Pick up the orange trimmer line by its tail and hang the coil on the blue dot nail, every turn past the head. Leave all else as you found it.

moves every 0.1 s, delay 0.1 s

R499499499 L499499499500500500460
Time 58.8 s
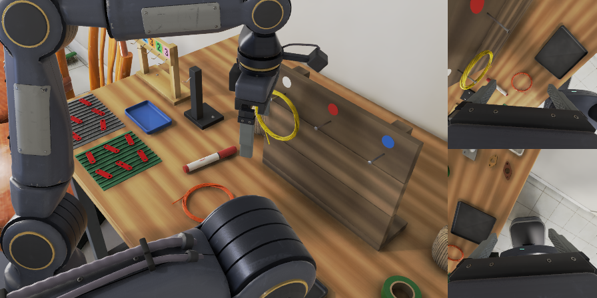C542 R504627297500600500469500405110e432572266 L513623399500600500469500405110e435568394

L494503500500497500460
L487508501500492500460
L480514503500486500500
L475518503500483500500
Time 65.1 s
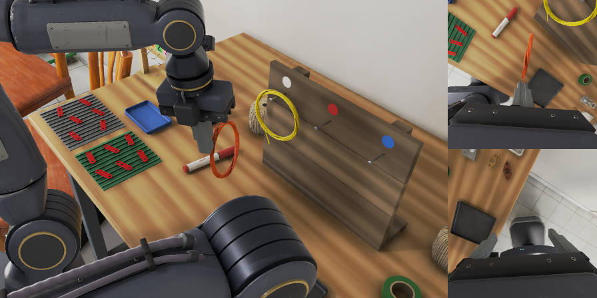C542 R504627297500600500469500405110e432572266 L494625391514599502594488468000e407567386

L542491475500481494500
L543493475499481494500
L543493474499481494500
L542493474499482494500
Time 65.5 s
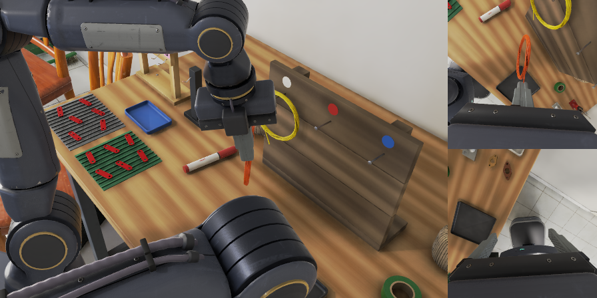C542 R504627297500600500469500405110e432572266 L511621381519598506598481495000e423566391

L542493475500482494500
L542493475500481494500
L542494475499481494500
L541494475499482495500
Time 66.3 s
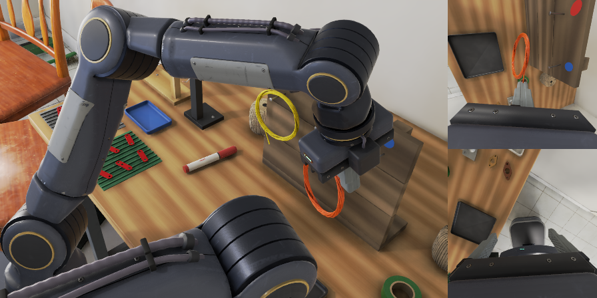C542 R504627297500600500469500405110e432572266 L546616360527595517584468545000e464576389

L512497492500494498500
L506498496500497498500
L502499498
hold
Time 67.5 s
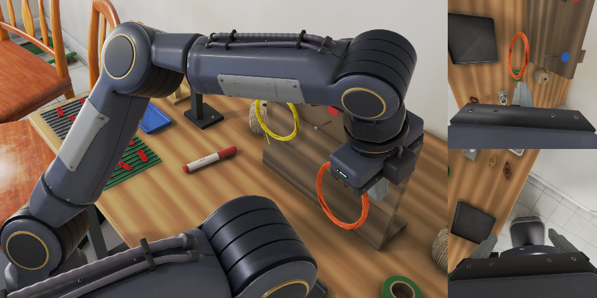C542 R504627297500600500469500405110e432572266 L553615356529594519578465552000e471579384

hold
hold
hold
hold
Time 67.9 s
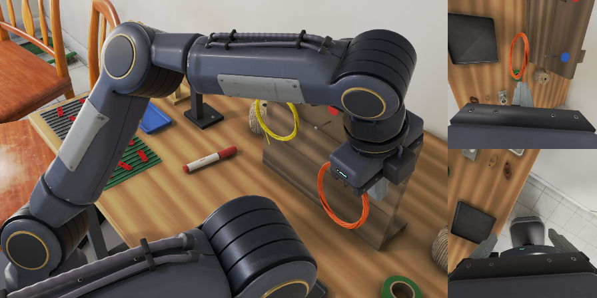C542 R504627297500600500469500405110e432572266 L553615356529594519578465552000e471579384

L504498504500499500500
L510497510500498500500
R499500500 L517497516500497500500
L521497519500496500500
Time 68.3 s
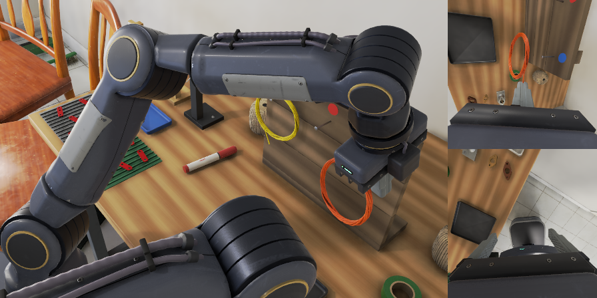C542 R504627297500600500469500405110e432572266 L555615358528594520577466554000e473580384

L520497518
L516498515
L514500513
L513502511
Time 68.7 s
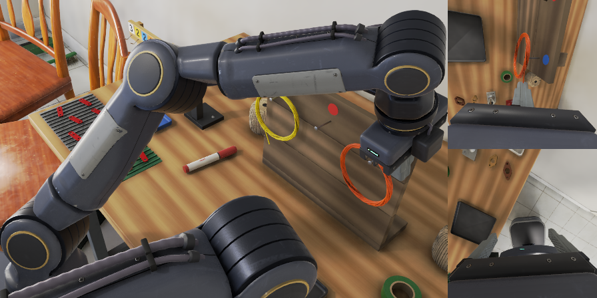C542 R504627297500600500469500405110e432572266 L564614365527594520575466556000e479584381

L509505508
L505508505500499500500
L501509502e503504506
L499509499
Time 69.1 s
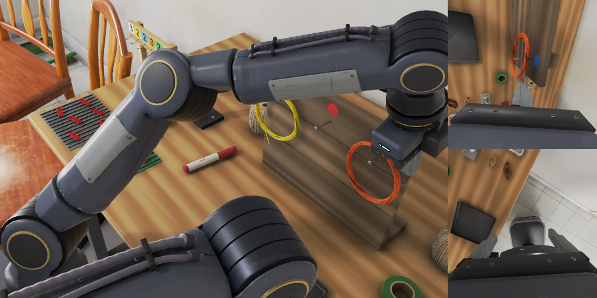C542 R504627297500600500469500405110e432572266 L568616369527594520575466557000e482587381

hold
hold
L499499500
L499499500
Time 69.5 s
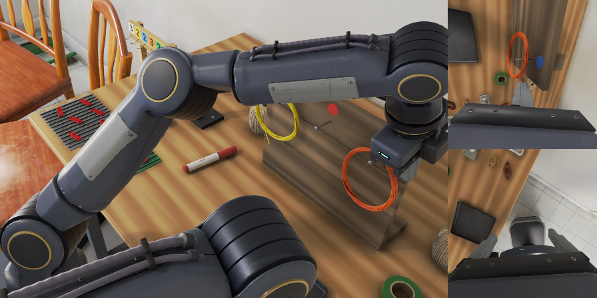C542 R504627297500600500469500405110e432571266 L568619369527594521575466557000e482587383

hold
hold
hold
hold
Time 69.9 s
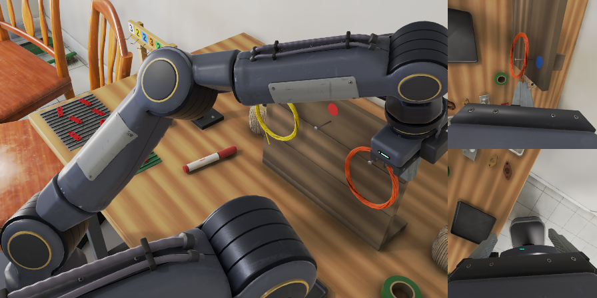C542 R504627297500600500469500405110e432571266 L569619369527594520575466557000e482587383

hold
L499499499500500500514
hold
hold
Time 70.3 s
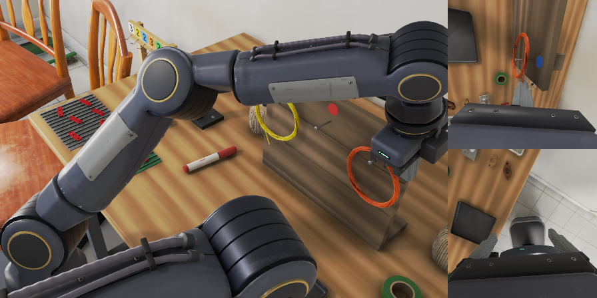C542 R504627297500600500469500405110e432571266 L569619369527594520575466557000e482587383

hold
hold
L497495499
L495488497
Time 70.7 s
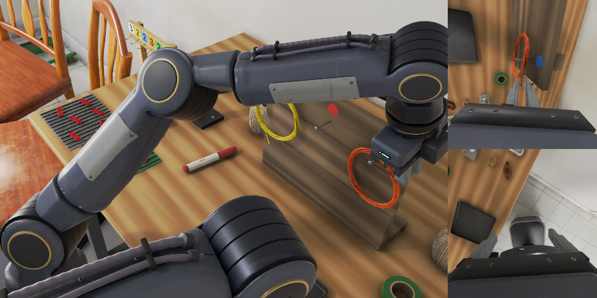C542 R504627297500600500469500405110e432571266 L569619369527594520575466557014e483587382

L493482495
L490480492
L484479488
L477477482
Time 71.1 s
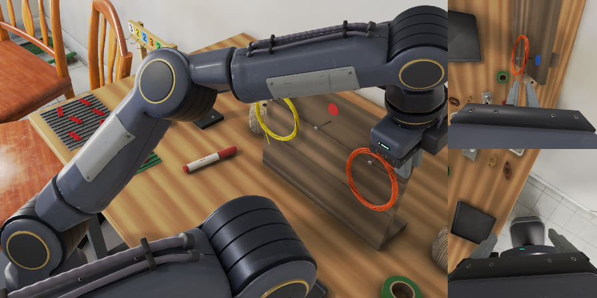C542 R504627297500600500469500405110e432571266 L566613367527594520575467557014e482586380

L473478479
L473479478
L477482481
L483488487500500500500
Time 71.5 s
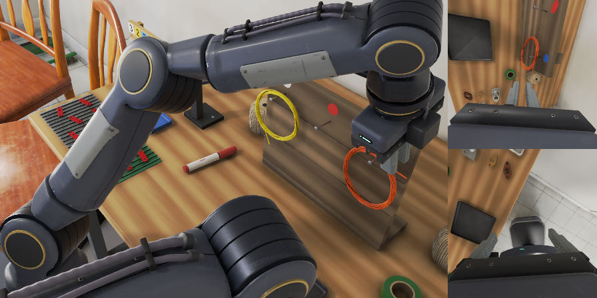C542 R504627297500600500469500405110e432571266 L556604359527594521575466557014e476581379

L490493492
hold
hold
hold
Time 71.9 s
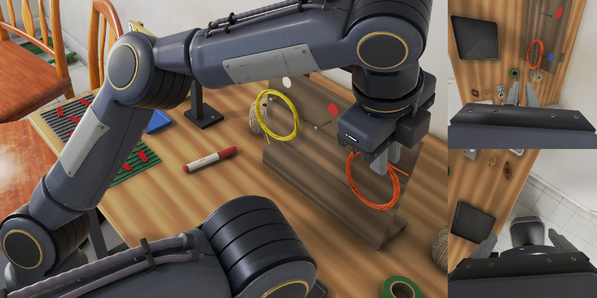C542 R504627297500600500469500405110e432571266 L552601356527594521575466557014e474579378

hold
hold
hold
hold
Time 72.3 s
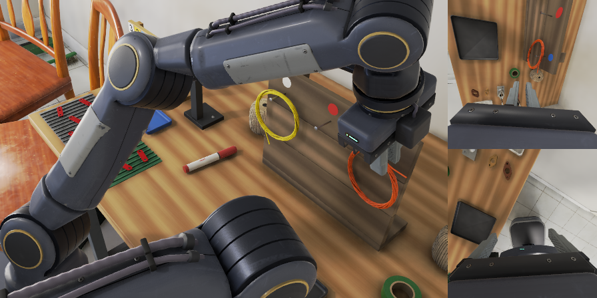C542 R504627297500600500469500405110e432571266 L552601356527594521575466557014e474579378

hold
hold
hold
hold
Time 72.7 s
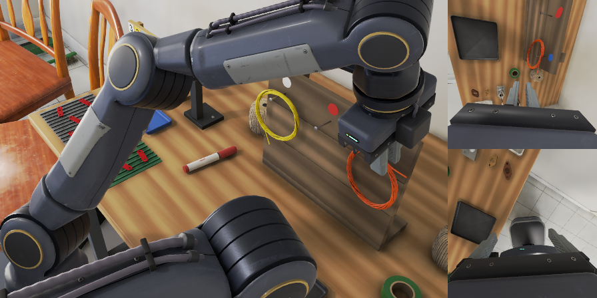C542 R504627297500600500469500405110e432571266 L552601356527594521575466557014e474579378

hold
hold
hold
hold
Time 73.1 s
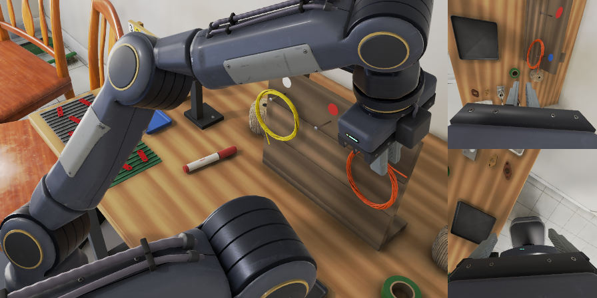C542 R504627297500600500469500405110e432571266 L552601356527594521575466557014e474579378

hold
hold
hold
hold
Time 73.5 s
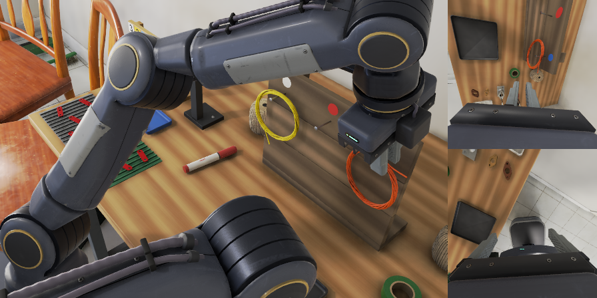C542 R504627297500600500469500405110e432571266 L552601356527594521575466557014e474579378

done
